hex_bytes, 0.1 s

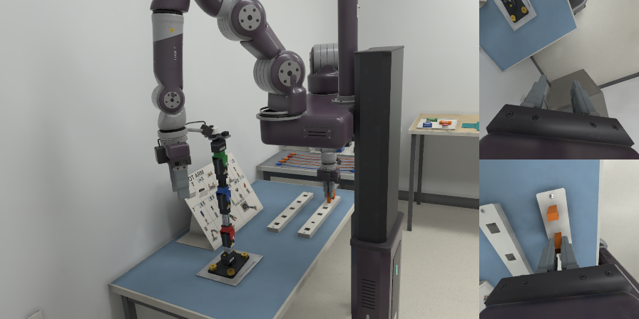R 352 701 1678, 0 100 0, 86 0 -50, 13. L -171 335 900, 0 100 1, 37 0 -93, 48. Base. Camera 762, -2 29 96, 100 8 0

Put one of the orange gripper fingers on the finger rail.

7E77ED750800800800FFE8008008008008008007C3800800800
